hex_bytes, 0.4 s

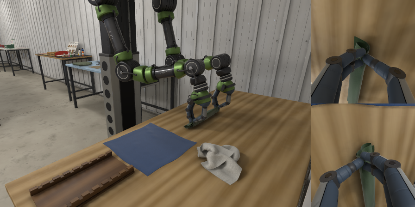R 168 372 814, -19 96 18, -70 -26 66, 0, tips 0 -7 143, 12 4 146, -12 4 146. L 332 372 988, -20 97 16, 75 26 -61, 0, tips 0 8 144, 12 -4 146, -12 -5 146. Base. Camera 1279, 0 34 94, 100 1 0

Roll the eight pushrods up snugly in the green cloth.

80076F829800800800FFF8008008008008008008008008007F688882A800800800FFF800800800800800800800800800800800800
